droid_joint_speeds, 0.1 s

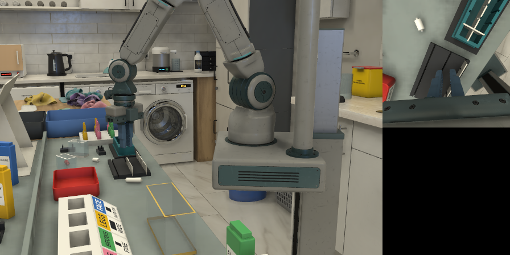R joints -33 23 -25 126 17 34 32, 445 81 69, 0 0 -100, -58 -81 0, 13. Torso joints 537. Base. Camera 110 1258 381, 11 -97 -21, -99 -11 -1

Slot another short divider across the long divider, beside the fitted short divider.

[-0.51, 0.05, -0.25, 0.04, 0.27, -0.01, 1.41, 0.88, 0.000, 0.000, 0.000, 0.00]
